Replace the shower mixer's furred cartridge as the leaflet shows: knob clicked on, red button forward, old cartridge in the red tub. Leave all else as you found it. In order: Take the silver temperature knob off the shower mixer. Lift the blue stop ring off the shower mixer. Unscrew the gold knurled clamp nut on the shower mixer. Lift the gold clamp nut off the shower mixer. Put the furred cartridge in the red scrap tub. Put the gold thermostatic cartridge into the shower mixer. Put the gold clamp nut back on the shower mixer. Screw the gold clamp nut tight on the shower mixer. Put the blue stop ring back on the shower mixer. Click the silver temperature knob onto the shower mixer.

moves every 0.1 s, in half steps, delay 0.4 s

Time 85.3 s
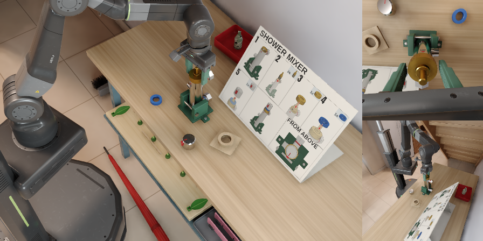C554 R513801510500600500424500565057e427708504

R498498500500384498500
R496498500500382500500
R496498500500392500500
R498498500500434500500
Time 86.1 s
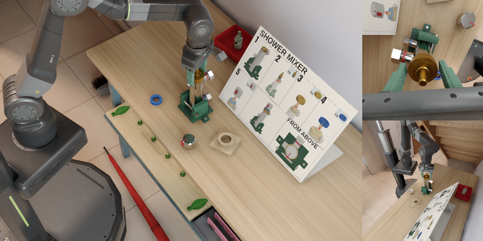C554 R513801510500600500451500413057e427708504

hold
hold
hold
hold
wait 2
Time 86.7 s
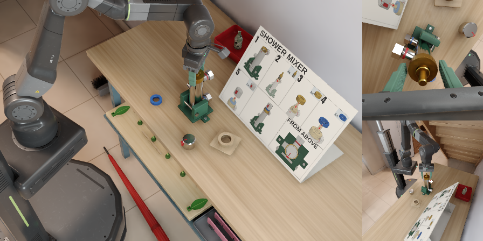C554 R513801510500600500460500408057e427708504

hold
R498498500500546498500
R498500500500592498500
R498500500500608500500
R498500500502608500500
R498500500500608500500
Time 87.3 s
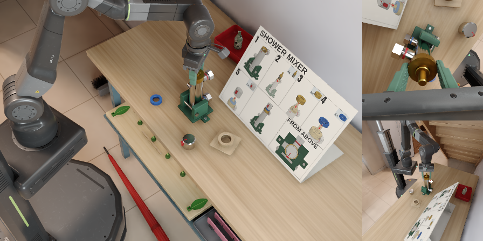C554 R513801510500600500460499408048e427708504

R498500500500608500500
R498500500500608500500
R498500500500608500500
R498500500500608500500
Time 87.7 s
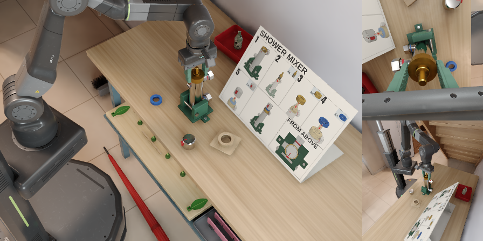C554 R513801510500600500408500461048e427708504

R498500500500608500500
R498500500500608500500
R498500500500608500500
R498500500500608500500
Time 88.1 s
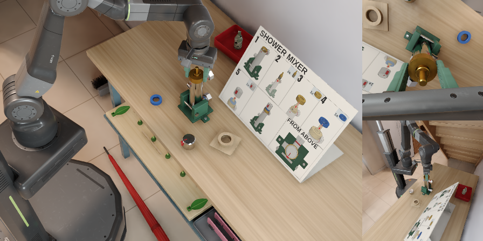C554 R513801510500600500409500542048e427708504

R498500500500608500500
R498500500500608500500
R498500500500608500500
R498500500500608500500
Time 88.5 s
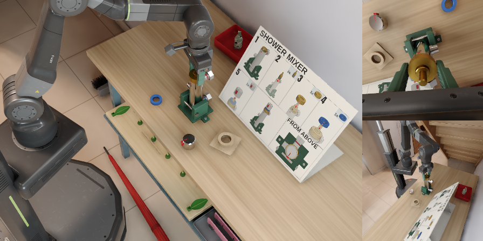C554 R513801510500600500471500596048e427708504

R498500500500608500500
R498500500500608500500
R498500500500608500500
R498500500500608500500
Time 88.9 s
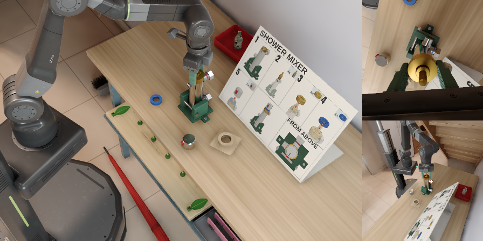C554 R513801510500600500551500586048e427708504

R498500500500608500500
R498500500500602500500
R498498500500590500500
R498498500500554500500
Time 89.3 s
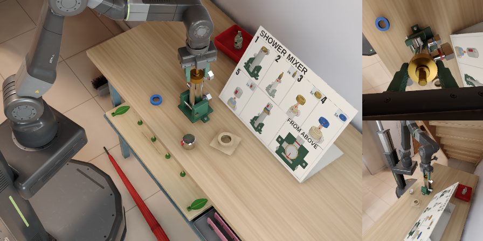C554 R513801510500600500598500520048e427708504

R498498500500520500500
hold
R498498500
R498498500500502500510
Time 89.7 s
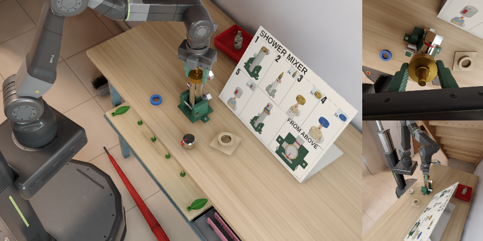C554 R513801510500600500585500448049e427708504

R498498500500502500509
hold
hold
hold
hold
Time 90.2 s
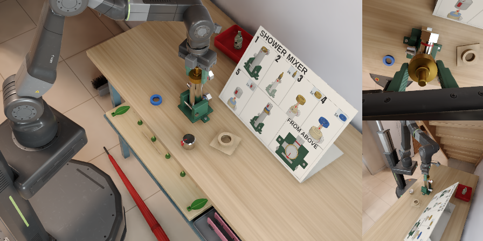C554 R513801510500600500581500441048e428708504

hold
R489484487500494496504
R479474473500482494500
R460482452501460490500
R445500437499438486500
R437514439497426482500
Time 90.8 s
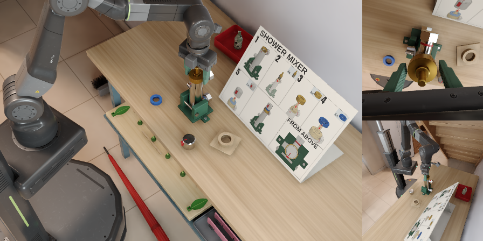C554 R513801510500600500581500441057e428708504

R438524453493422480500
R440532469489420481500
R443538485487420481500
R448540499487420481500
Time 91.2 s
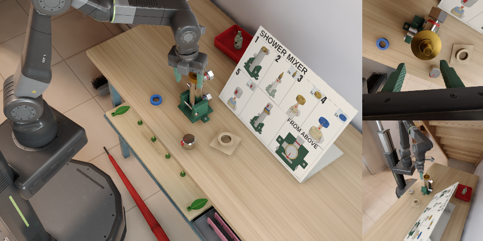C554 R506799500507600501594494467061e417702498

R451540511485420483500
R457540524481422483500
R462538532481422481500
R468538538481422481500
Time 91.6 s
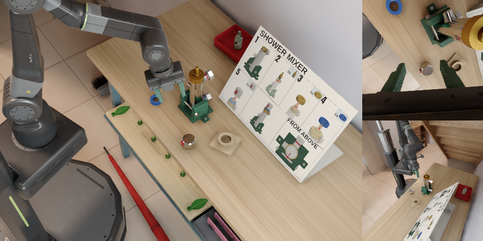C554 R493806492521598503594479528061e403698495

R472538543479422481500
R477538549479422481500
R481538551479424479500
R483542555479426479500
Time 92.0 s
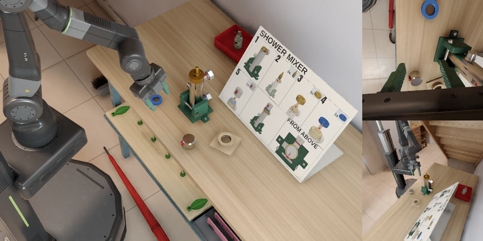C554 R483815497532595507556475579061e397696495

R487544555479430481500
R494546546487450485500
R498542534494472492500
R499524520498488496500
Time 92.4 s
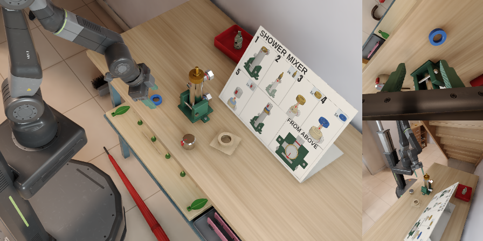C554 R478824507540590513498486599061e399697498

hold
R496498502500500500500
hold
hold
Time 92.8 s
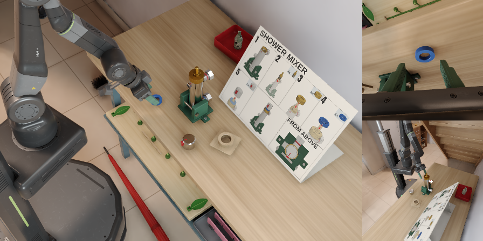C554 R477834517544588520459500591061e408700504

R506510502
R510520505
R512526507
R512524507
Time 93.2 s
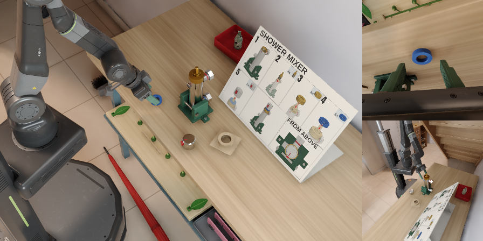C554 R477835518544587521458500591061e409701505

R510518505
R506510502
R502504502
hold
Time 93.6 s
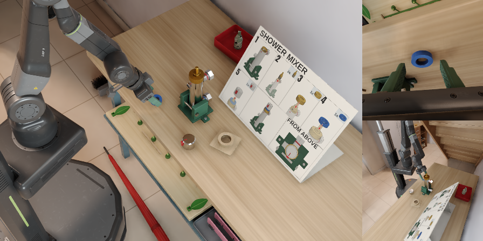C554 R479839519544587520458500591061e415703508

hold
hold
R498498498500500500469
hold
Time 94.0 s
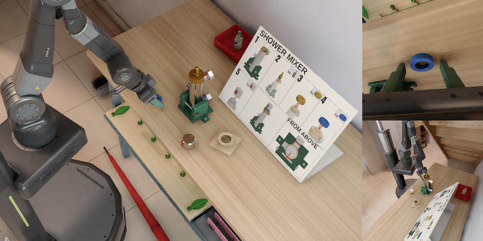C554 R480841520544587520458500591061e419705509

R498500500
hold
hold
hold
hold
